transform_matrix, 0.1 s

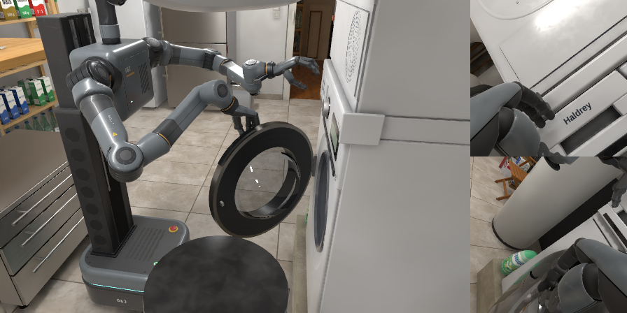R 542 -42 878, 18 -3 -98, 67 73 10, 0, tips 17 40 123, 24 51 124, 6 50 124, -13 52 121. L 749 113 1054, 85 -7 -53, -52 5 -85, 50, tips 16 -13 124, 27 -80 126, 6 -79 126, -15 -79 123. Camera 683 -1103 1365, -15 87 -47, 99 17 0
right matrix: -0.719 0.671 0.184 0.542 0.677 0.735 -0.033 -0.042 -0.157 0.101 -0.982 0.878; gripper: 0.000; thumb: 0.017 0.040 0.123; index: 0.024 0.051 0.124; middle: 0.006 0.050 0.124; ring: -0.013 0.052 0.121
left matrix: -0.083 -0.523 0.848 0.749 -0.997 0.045 -0.069 0.113 -0.002 -0.851 -0.525 1.054; gripper: 0.050; thumb: 0.016 -0.013 0.124; index: 0.027 -0.080 0.126; middle: 0.006 -0.079 0.126; ring: -0.015 -0.079 0.123

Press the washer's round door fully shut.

right matrix: -0.639 0.740 0.211 0.541 0.757 0.653 0.000 -0.078 -0.138 0.160 -0.977 0.872; thumb: 0.018 0.043 0.122; index: 0.024 0.049 0.124
left matrix: -0.084 -0.525 0.847 0.698 -0.996 0.048 -0.069 0.123 -0.004 -0.850 -0.527 1.058; gripper: 0.064; thumb: 0.016 -0.007 0.123; index: 0.027 -0.087 0.125; middle: 0.006 -0.087 0.125; ring: -0.016 -0.086 0.122
